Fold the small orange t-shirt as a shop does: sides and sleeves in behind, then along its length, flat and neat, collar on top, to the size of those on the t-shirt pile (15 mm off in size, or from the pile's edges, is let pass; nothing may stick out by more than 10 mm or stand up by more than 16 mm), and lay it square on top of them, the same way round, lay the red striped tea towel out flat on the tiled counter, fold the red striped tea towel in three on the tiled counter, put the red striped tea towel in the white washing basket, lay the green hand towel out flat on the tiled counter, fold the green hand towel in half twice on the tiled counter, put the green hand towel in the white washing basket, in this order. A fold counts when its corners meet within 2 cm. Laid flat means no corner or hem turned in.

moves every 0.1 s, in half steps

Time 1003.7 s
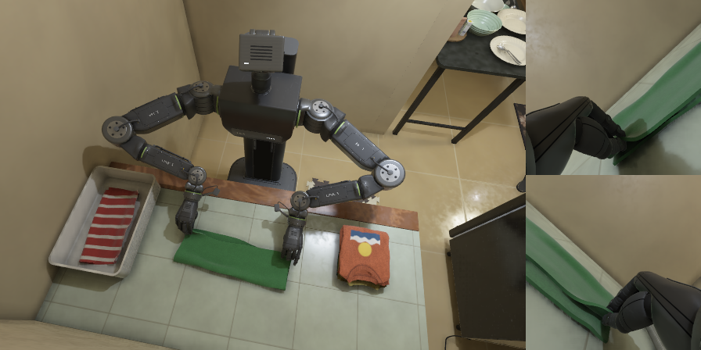C562 R439755325489586451482450416000t512532605i515543605m504543606r489538602l477540592e383701395 L524755304489587451519550584000t514470605i520460605m503460606r490462602l477429592e605706360

R501498513e500494500
R501498513
R501498513
R500498511
R501498509
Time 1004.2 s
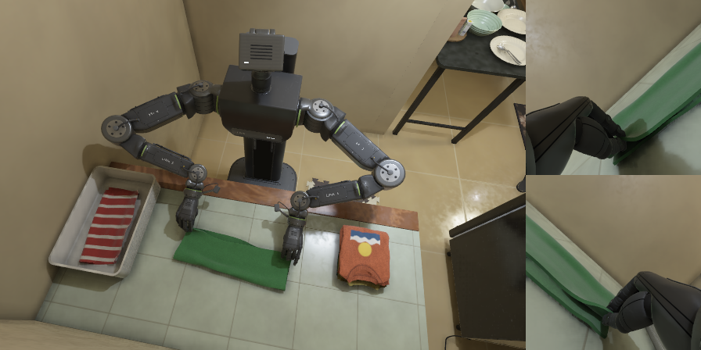C562 R439754328489586451482450416000t512532605i515543605m504543606r489538602l477540592e382700395 L524755304489587451519550584000t514470605i520460605m503460606r490462602l477429592e604705360

hold
R501498503501500498500
hold
hold
hold
R499498502502500501500t503517493i502489496m500496497r500503501l499502501 L499496502503498499500t501482493i497507497m501504497r499498500l500501500
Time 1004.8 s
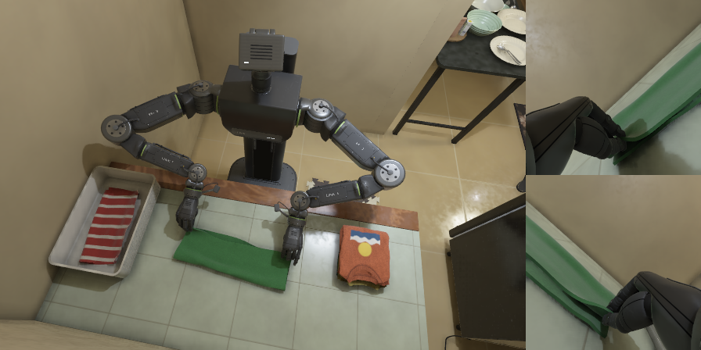C562 R439754328490587451481450415000t512532605i515543605m504543606r489538602l477540592e382700396 L524755304489587451519550584000t514470605i520460605m503460606r490462602l477429592e604705360

R499498502504500500500t502503498i503501500m499507499r500508501l497509502 Lt499495497i498497500m500492499r499487501l500502500
R500496504506500501500t501487500i502517501m499514500r498520501l498523501 L499494502505500498500t499511499i498481501m500481500r499480501l500503500
R500494504507500499500t500482500i499521500m500517500r500527501l500523499 L500494504507500499500t499517500i499476501m500480500r500477500
R500494504509500499500t500482500i499520499m500515499r501519499 L500492504509500499500t500517500i499479499m501486499r500487500
R500494504510500498500t500490499i499510498m500510499l501508499 L501492507510500498500t500509500m501490499r501495499
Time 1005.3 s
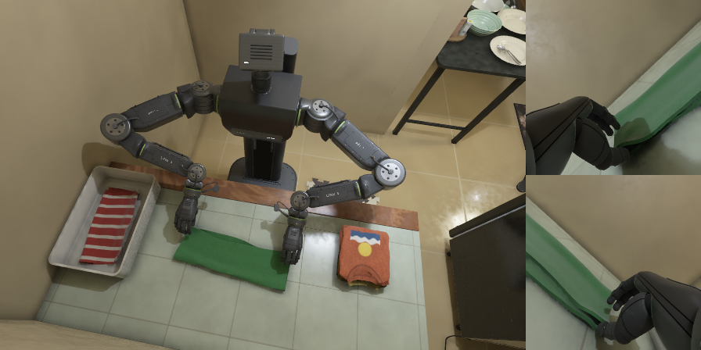C562 R439754328490589455481454413033t513516605i518563606m503560606r489564603l475564592e382699396 L524754304490589455519546587032t512484605i518438606m503440606r489438603l477432592e604704359

R501494507510500498500t500497500l501504499 L501494507510500498500i500496499r501496499
R501494507510500498500i501500500 L501494507510500498500m500497500
R501494509510500498500 L501494507510500498500
R502496510509500499500i500499501 L502494510510500498500
R502496512509500499500 L502494512510500498500
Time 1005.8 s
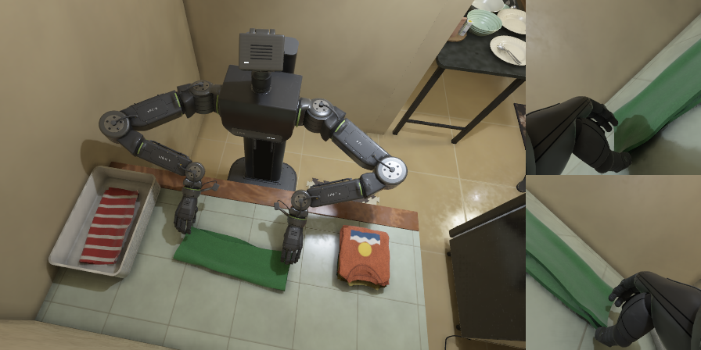C562 R439753330492592462481461410040t513513605i518566605m503566605r490566602l476568591e381697397 L524753305491592461520540590040t513487605i518434605m503434605r490434602l477432592e604702360

R502496512507500499500 L502496512508500497500
R502494512507500499500 L502496512507500499500
R502496510507500499500 L502496510505500498500
L501498507504500500500
L500498504
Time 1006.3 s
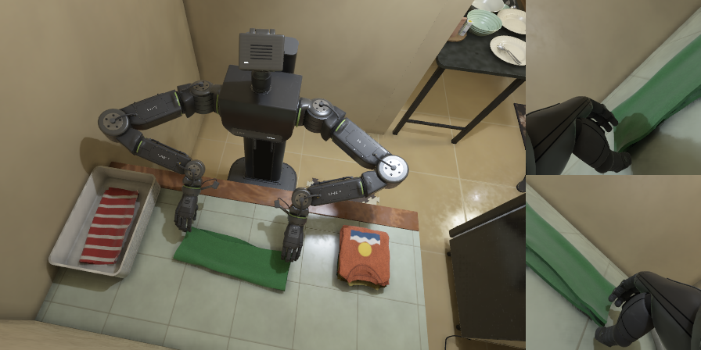C562 R440753332492594466480466408040t513513605i517565606m503566605r490566602l476568591e381696397 L524752307493594466520535592040t513487605i518434605m503434605r490434602l477432592e605701360

hold
hold
R504484502503494499500t500498499i500502499m500502500r500502500l500502500 L503490503501500498500
R508470501505488498500t500492499i500508499m500508500r500507500l500507500 L504482506503500499500
R513458499508482497500t500490500i500510500m500510500r500509500l501507500e498468514 L508476508504500500500
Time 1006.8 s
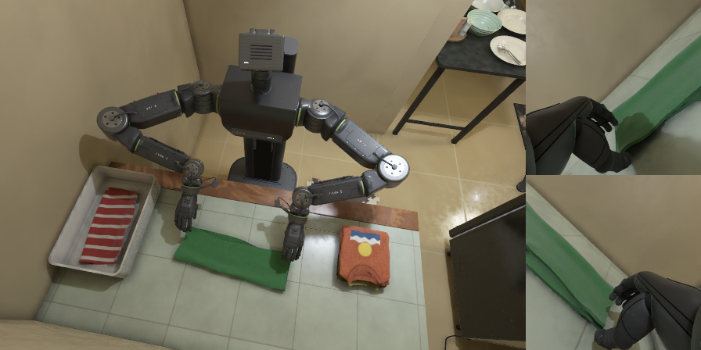C562 R441750331494595468484468407049t513509604i517570605m503571605r490571602l476573592e381695398 L525751308493594467520533592040t513487605i518434605m503434605r490434602l477432592e605700360

R516454498510480498500m500507500 L509472508504500500500
R519454497512478498500 L509472508505500498500
R522458494512476498500l500501500 L512470507505500498500
R527466494512474498500l500502500 L512470507507500499500
R530474491509472499500 L514468508507500499500
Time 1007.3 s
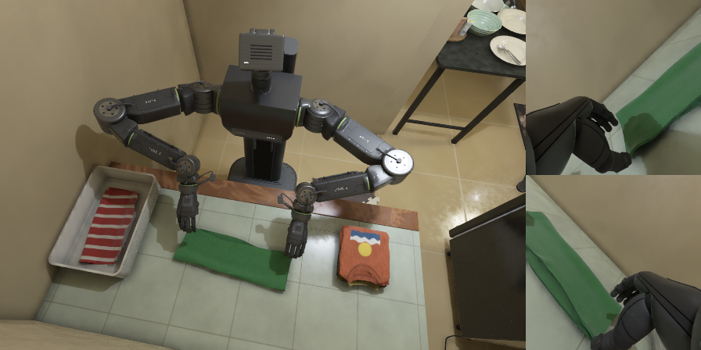C562 R445742331499597475498475403060t513503605i517575606m503575605r490576602l477577591e380688401 L527746309494596471521530593040t513487605i518434605m503434605r490434602l477432592e607697363

R533480488508472501500 L517468507507498499500
R538484483508470501500 L518468508507498499500
R544484480506468501500 L518470508507500499500e511480515
R549484477506468501500 L520470509505500498500
R553486477506466502500 L522470509505500498500
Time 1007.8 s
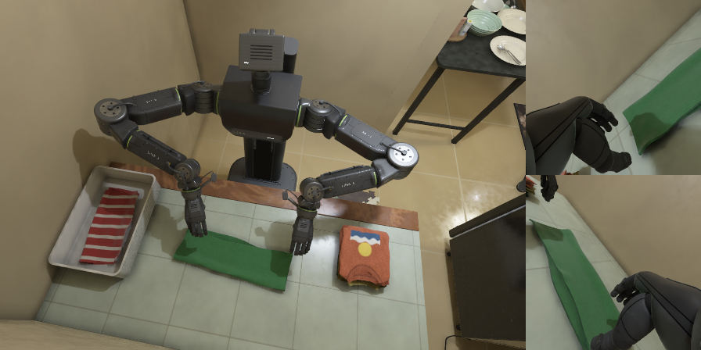C562 R454738326503598482522482404060t513503605i517575606m503575605r490576602l478576591e384684397 L531739311495597476520524595040t513487605i518434605m503434605r490434602l477432592e610694366

R555488473507466503500e535472459 L524470510
R558490471507466503500e541470455 L527472509504500500500
R561490470508466501500 L530472506504500500500
R565492469508464501500 L533472505505500498500
R566492467508464501500 L533472505505500498500
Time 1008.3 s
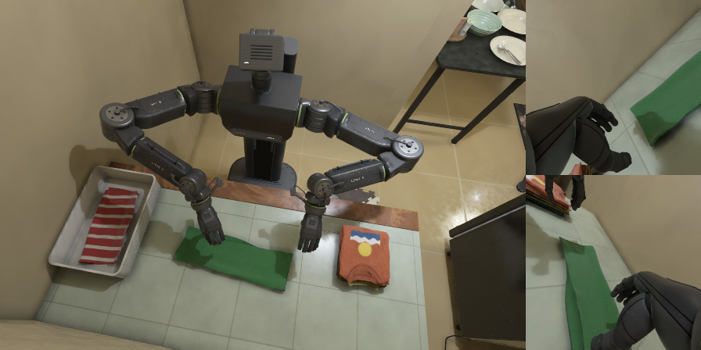C562 R467737320505599490547489412060t513503605i517575606m503575605r490576602l478576591e392679387 L537733312496598479521521596040t513487605i518434605m503434605r490434602l477432592e614693372

R568494468506464502500 L534472506
R568496468506464502500 L534474506504500500500
R572500470505464504500 L537476505504500500500
R574502469505464504500 L537476505504500500500
R578504466505466504500e570518443 L537478505505500498500
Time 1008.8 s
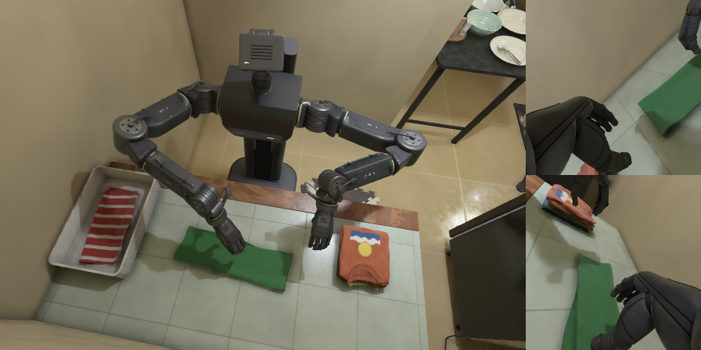C562 R482737313503600496568495427060t513503605i517575606m503575605r490576602l478576591e404678376 L545728313496598483521518596040t513487605i518434605m503434605r490434602l477432592e618693378

R580508467505466504500e574524445 L539480506
R580510467504466506500 L536482507505500498500
R579512468502466505500 L536482507
R578514470502468505500 L534482506504500500500
R575516471503468503500 L534484506
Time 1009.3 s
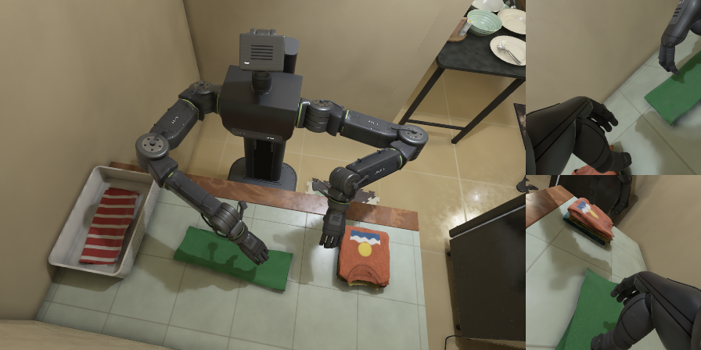C562 R499739305500600500584500446060t513503605i517575606m503575605r490576602l478576591e420685365 L553724314497599486521514597040t513487605i518434605m503434605r490434602l477432592e622694384

R573518472503470503500 L535486509505500498500
R567518475503470503500 L537488509
R563522479502474505500 L537488509505500498500
R557524483500476504500 L537488509
R553530488500478504500 L534490508504500500500
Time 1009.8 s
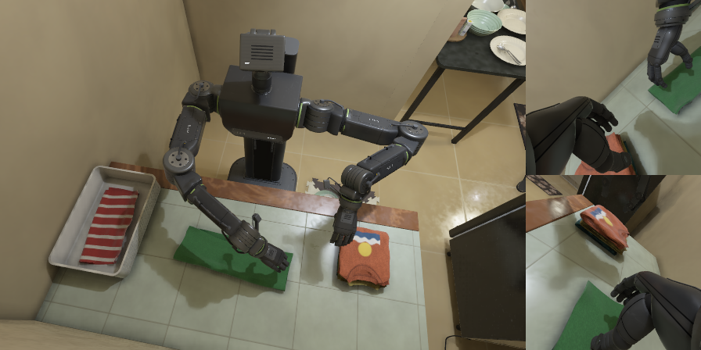C562 R512743300496600502593504463060t513503605i517575606m503575605r490576602l478576591e439694359 L560722315498599489521511597040t513487605i518434605m503434605r490434602l477432592e624696390

R549536488499482502500 L527492507
R543538490499484502500 L517494505503500499500
R538538492499486502500 L511496505503500497500
R524526495499490502500
R512512498
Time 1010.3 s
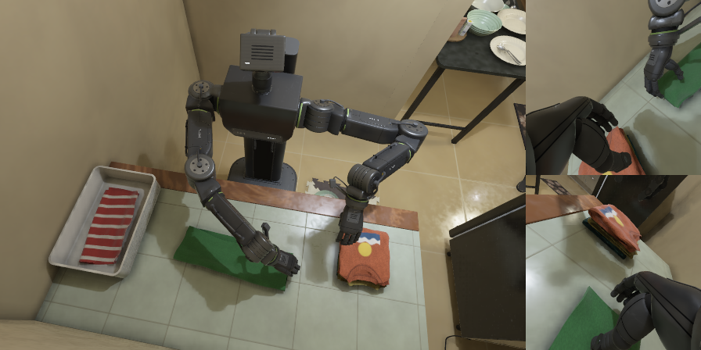C562 R521751298494600502597506475060t513503605i517575606m503575605r490576602l478576591e454702358 L565721316498600491521509597040t513487605i518434605m503434605r490434602l477432592e625697392

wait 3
L499498502
hold
hold
L497498503
hold
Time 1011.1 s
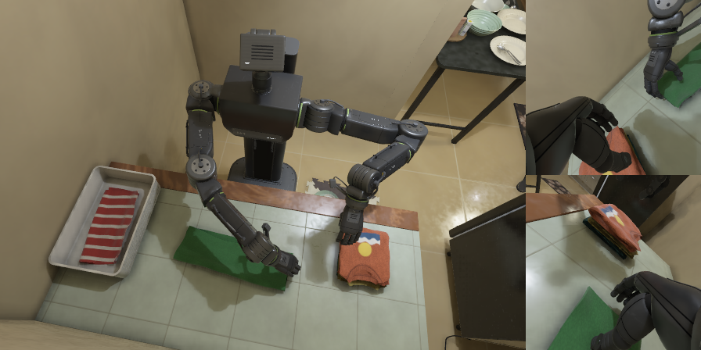C562 R522752298494600502597506475060t513503605i517575606m503575605r490576602l478576591e455702358 L565721316499600492521509597040t513487605i518434605m503434605r490434602l477432592e625697392

hold
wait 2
R498502506
R496506505
R496510505
R498512504
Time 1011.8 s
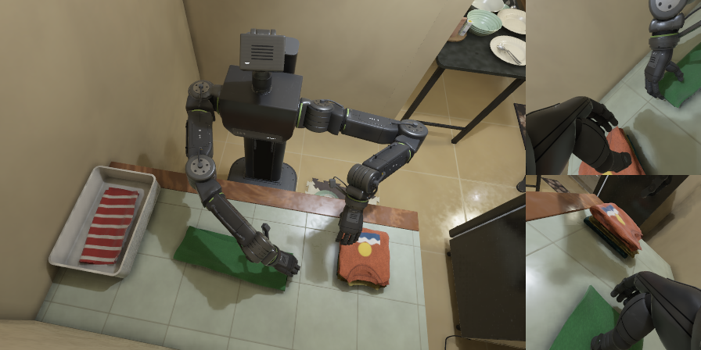C562 R522753298494600502597506475060t513503605i517575606m503575605r490576602l478576591e454703358 L565721316499600492521509597040t513487605i518434605m503434605r490434602l477432592e625697392

R498512504
R498512504499498502500
R498512504
R498512504
R498514504
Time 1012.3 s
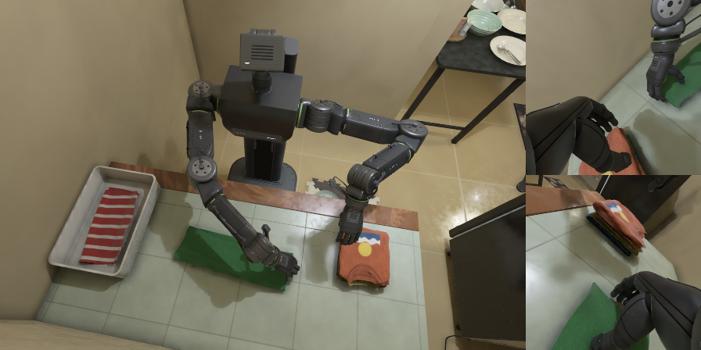C562 R522756298493600502597507476060t513503605i517575606m503575605r490576602l478576591e455704358 L565721316499600492521509597040t513487605i518434605m503434605r490434602l477432592e625697392

R497514503
R497512503
R498510504
R498508504
hold
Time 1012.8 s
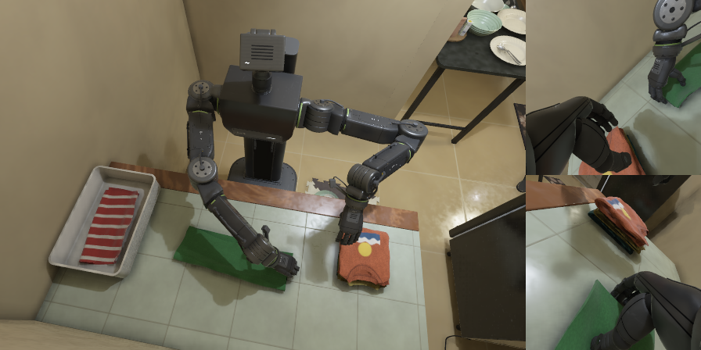C562 R522758298493600502597507476060t513502605i517575606m503575605r490576602l478576591e455706358 L565721316499600492521509597040t513487605i518434605m503434605r490434602l477432592e625697392

hold
R498498504t500501500
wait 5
R497500501
R497502501
Rt500501500
R498502504
R498504504
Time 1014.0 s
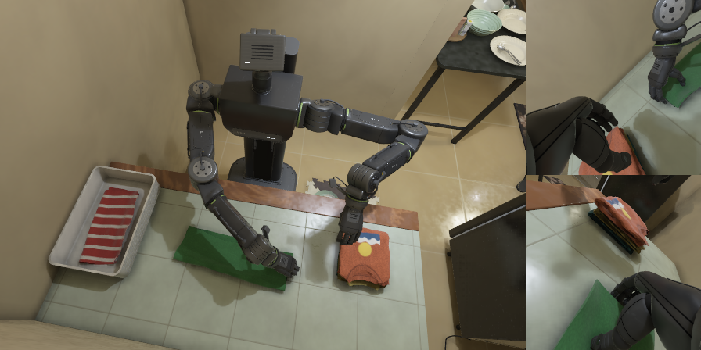C562 R522758298493600502597507476060t513503604i517575606m503575605r490576602l478576591e455706358 L565721316499600492521509597040t513487605i518434605m503434605r490434602l477432592e625697392

hold
hold
Rt499502500
hold
Rm500501501
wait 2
R497504503t500506500i500496500m500495500r500495500l499495500
Rt500511500i500490500m500489500r500489500l499489500
R494504504501500503500t500513500i500489500m500488500r500488500l500489500
R491504505t500512500i500490500m500489500r500495500l500496500
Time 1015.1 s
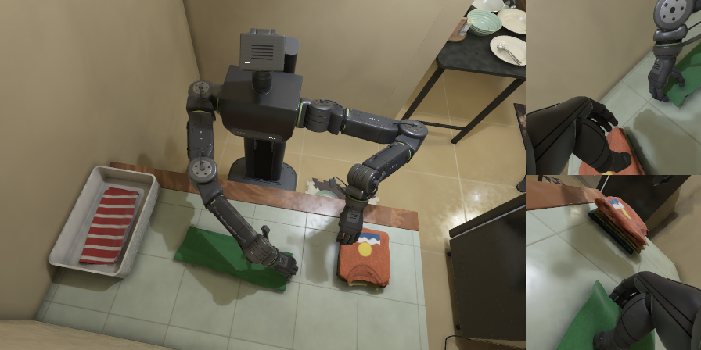C562 R521758298493600502597507476046t512509604i517567606m503567605r490566602l477566592e455706358 L565721316499600492521509597040t513487605i518434605m503434605r490434602l477432592e625697392

R491502505501500503500t501513499i500495499m500498499r500496500l500499500
R491504505501500503500t503527494i500487497m500495498r500496500l500497500
R492502503501500503500t504537486i500481494m501491497r500494500l500495500
R494502504501500503500t504532487i500483495m501489498r500494500l500494500
R494502504501500503500t502516494i500489498m500492499r500493500l500493500
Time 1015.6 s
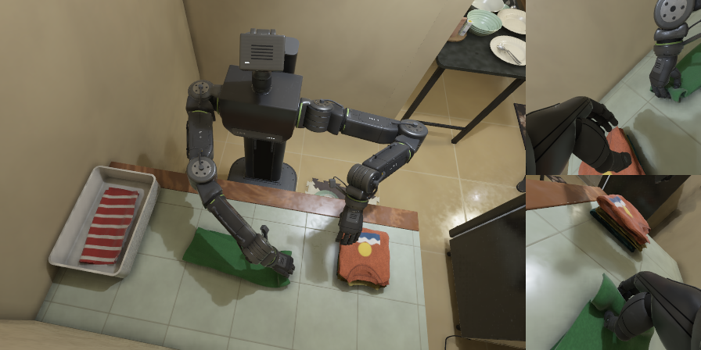C562 R520759298491600503597509476009t513534600i518554603m504558603r490560602l477561592e455706358 L565721316499600492521509597040t513487605i518434605m503434605r490434602l477432592e625697392

R491502505500500504500t501505499i499493499m500496500r500494500l500494500
Rt500500501i499495500m500497500r500494500l500495500
R489504504t500498502i500496500r500495500l500496500
R491504505501500503500t500496502i500497500m500498500
R492504503t500496502r500497500l500498500
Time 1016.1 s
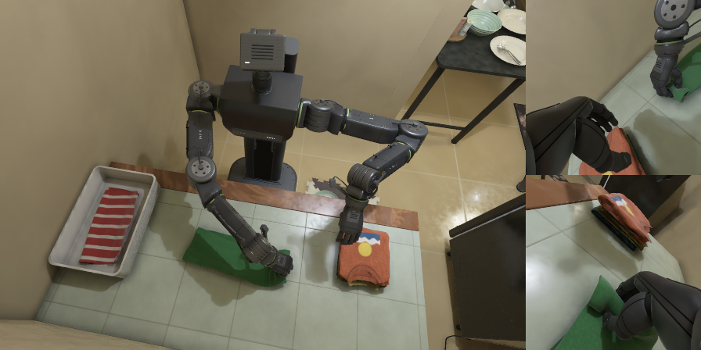C562 R519758299489599503596511476010t514532602i518554605m504555604r490551602l477552592e454705358 L565721316499600492521509597040t513487605i518434605m503434605r490434602l477432592e625697392

Rt499495502i500498500m500498500
R497504503i500499500
Rt499496501
Rt499496501l500499500
hold
Rm500499500
Rt500497501
Rt500499500
R497504503499500502500t501510497i500494498m500496499
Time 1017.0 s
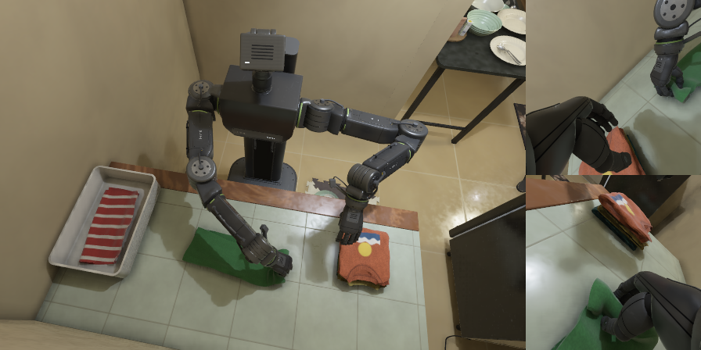C562 R519758299488599503596512476014t513527603i517553605m504555605r490549602l477550592e454705358 L565721316499600492521509597040t513487605i518434605m503434605r490434602l477432592e625697392

R497504503500500504500t502521492i500487496m500492498
R497502503t503530485i499483493m500490496
R497502503502500505500t503527486r500499500
R497504503502500505500t503526486i499483493m501491496r500498500l500499500
R494504504501500507500m501491497
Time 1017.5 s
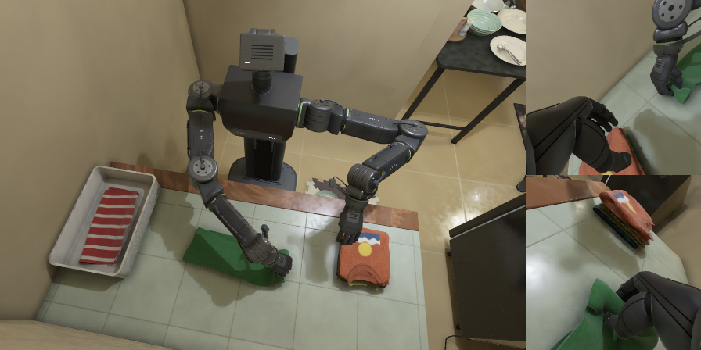C562 R518758299485599504596515476005t513534602i516551604m503552604r490549603l477550592e456704358 L565721316499600492521509597040t513487605i518434605m503434605r490434602l477432592e625697392

Ri501482493r500497499l500498500
R497502503t504526486m500490497
Ri499481492m500490496
R498502504t502527485m500490496r500497500l500498500
Ri499480492
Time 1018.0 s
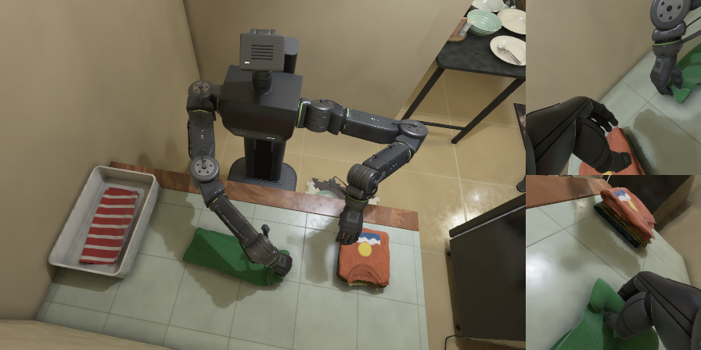C562 R518758299483599504596517476004t513534602i513551604m502550605r490547602l477548592e456704358 L565721316499600492521509597040t513487605i518434605m503434605r490434602l477432592e625697392

hold
Rt504527485
Rm501490496r500498499l500499500
Rt501528484i497480491
hold
Rr500498500
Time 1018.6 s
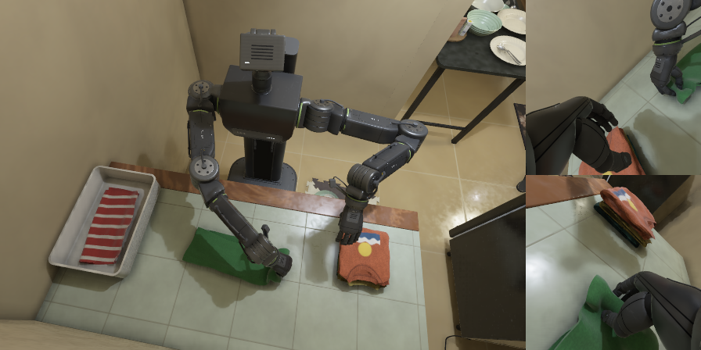C562 R518758299483599504595517476003t517534602i521551605m503548605r489545602l477546592e456704358 L565721316499600492521509597040t513487605i518434605m503434605r490434602l477432592e625697392

hold
R498500506
R496492505
R493482506501500498500
R491474505t500529484
R489466504500500496500i495480492m501491496
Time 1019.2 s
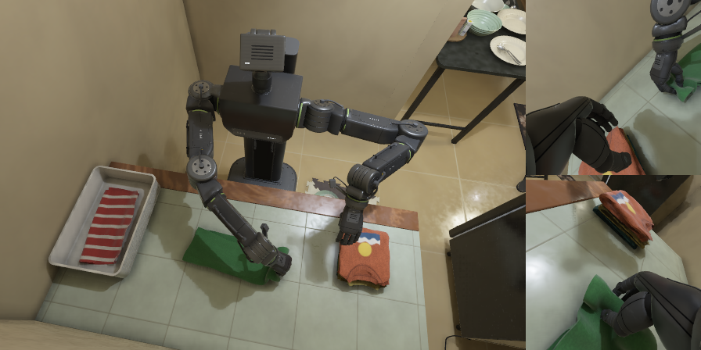C562 R517756299484599504596517476003t518534602i521551605m503548605r489544602l477546592e455703358 L565721316499600492521509597040t513487605i518434605m503434605r490434602l477432592e625697392

R488462503l500499500
R489462506i496478491m501490496r500499500
R491466505499500497500t501529483i497477490r500498500l500498500
R493472506m502490495
Rm502490495
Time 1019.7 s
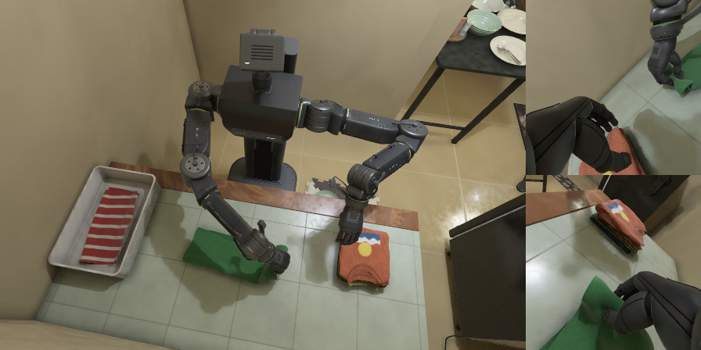C562 R515749299486599504596514476002t517535603i519551606m503548605r489542603l477544592e451700358 L565721316499600492521509597040t513487605i518434605m503434605r490434602l477432592e625697392

hold
Ri497477490
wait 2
R494488504499500497500
R489476504
R485468504500500496500
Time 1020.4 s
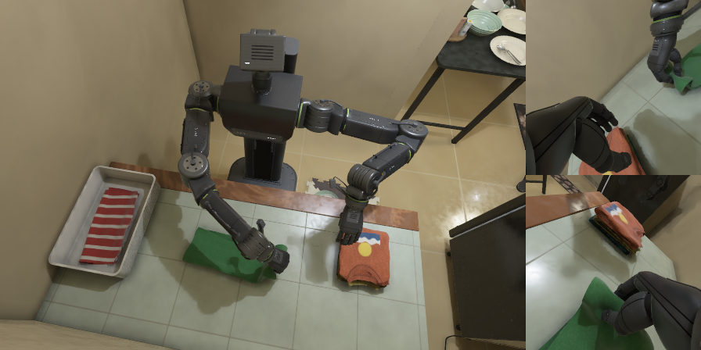C562 R515747299487599503596514475002t516535603i518551606m503548605r489542603l477543592e449699358 L565721316498600492521509597040t513487605i518434605m503434605r490434602l477432592e625697392

R482464506500500496500
R480464507498500495500
R477462508498500495500e471478503
R475464509499500493500m501489495
R472466510499502493500
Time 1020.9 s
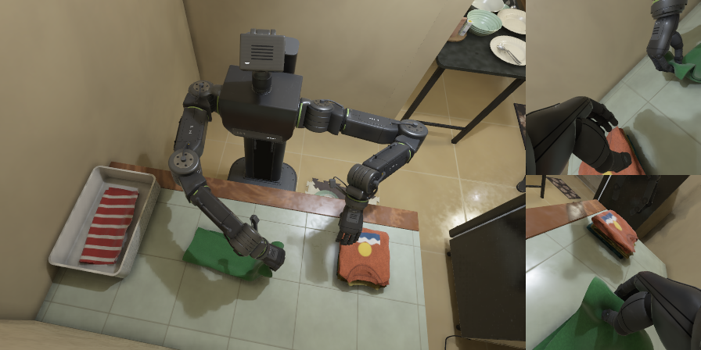C562 R512740300490599502596510475002t516535603i518551606m503548605r489542603l477543592e443695358 L565721316498600492521509597040t513487605i518434605m503434605r490434602l477432592e625697392

R467466512499502493500
R461468514499502493500t501530483i498476490
R456470516499502493500
R454470517499502493500i498476489r500499500l500499500
R450474520497500492500t502530482i498475489m501488494r500498500
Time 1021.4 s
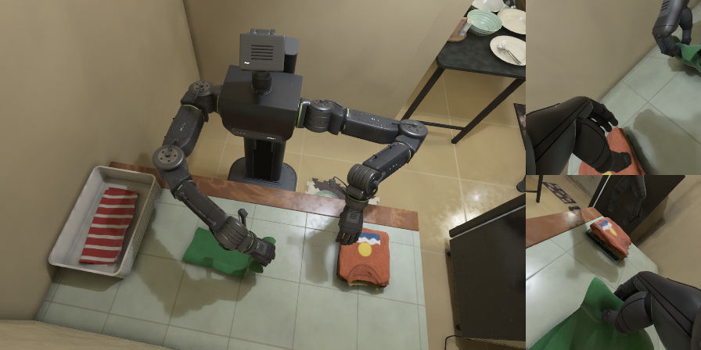C562 R503733302496600501596504474002t516535603i518552607m503548606r489542603l477543592e431692360 L565721316498600492521509597040t513487605i518434605m503434605r490434602l477432592e625697392

R448478519498500490500
R446482520498502490500m502488494l500499500
R446484518499502491500t502531482e443502521
R444488519499502491500e441502525
R444490519499502491500e443506526
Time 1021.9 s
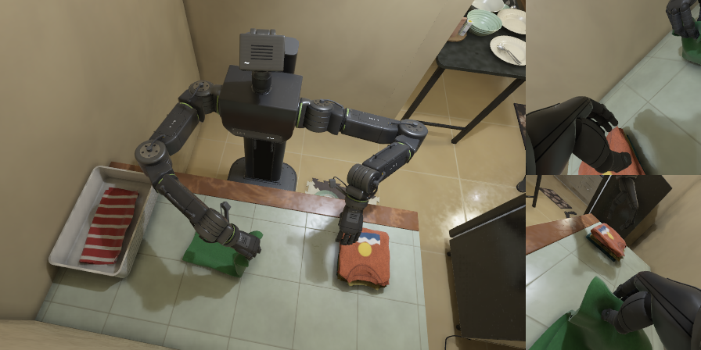C562 R493729306503600499596497473002t517535603i519552607m503548606r489541603l477542592e418693364 L565721316498600492521509597040t513487605i518434605m503434605r490434602l477432592e625697392

R444492519498500490500e445506527
R446492520498500490500i497474488e447512527
R446494520497500492500e448514530
R446496518499502493500e452512530
R448500519499502493500
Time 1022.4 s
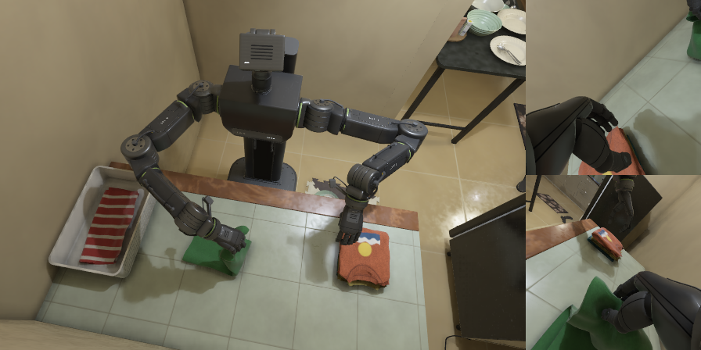C562 R481728310509600497595490472002t517536603i519552607m503548606r489541603l477542592e406695371 L565721316498600492521509597040t513487605i518434605m503434605r490434602l477432592e625697392

R451504518499502493500
R454508517499502493500l500499500
R454512515499502493500
R457516514499500493500
R459518515499500493500
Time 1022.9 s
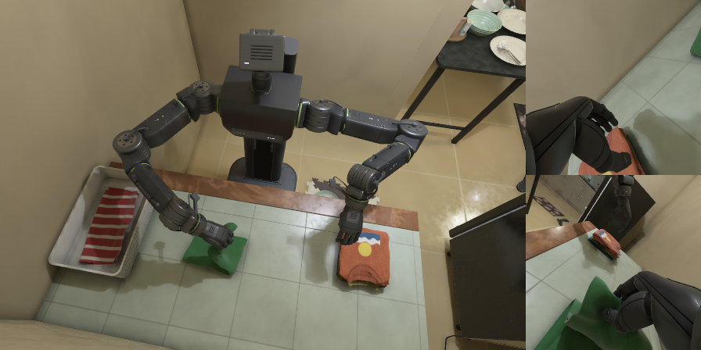C562 R472730312514599495594485471002t517536603i519552607m503548606r489541603l477541592e397698377 L565721316498600492521509597040t513487605i518434605m503434605r490434602l477432592e625697392

R461522514
R464520513498502495500m501487493
R467520512
R473518512500502496500
R481514509
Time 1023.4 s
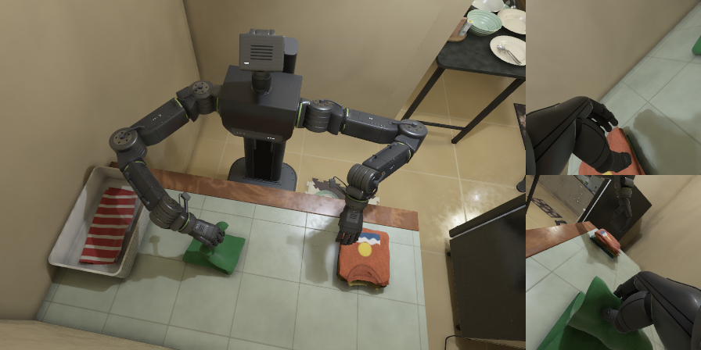C562 R465735315518598494594481470001t516536603i519552607m503548606r489541603l477541592e392702382 L565721316499600492521509597040t513487605i518434605m503434605r490434602l477432592e625697392

hold
hold
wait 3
R499498502498500499500
R500498500
hold
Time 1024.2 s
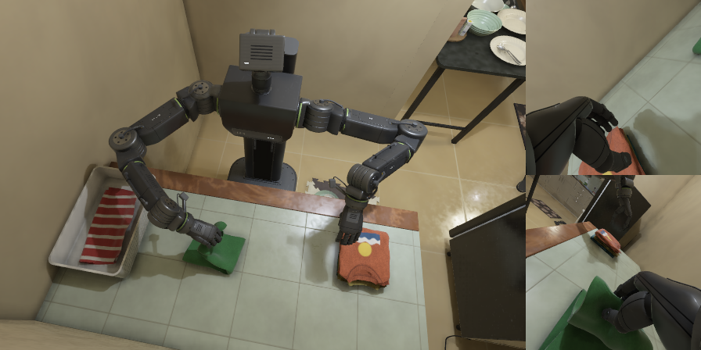C562 R464736315518598494593481470001t516536603i519552607m503548606r489541603l477541592e391703383 L565721316499600492521509597040t513487605i518434605m503434605r490434602l477432592e625697392

hold
hold
R496506505
R491512507499500497500
R488518508498500495500
R485522509499500493500e491514511
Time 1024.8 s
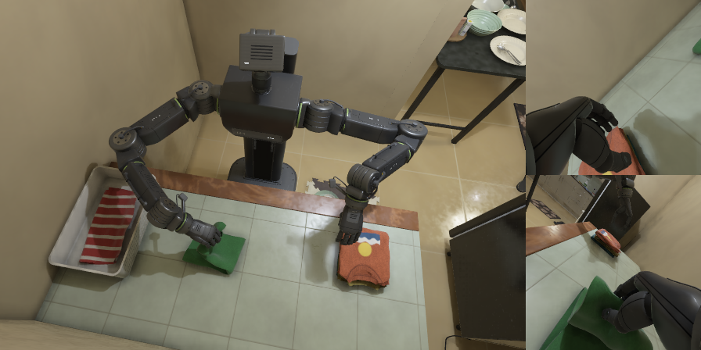C562 R463738316520598493593479470001t516536603i519552607m503548606r489541603l477541592e390705384 L565721316499600492521509597040t513487605i518434605m503434605r490434602l477432592e625697392

R483526508499500493500e490514513
R483528508498500495500
R485530509498500495500
R486530507498502495500
R486530507
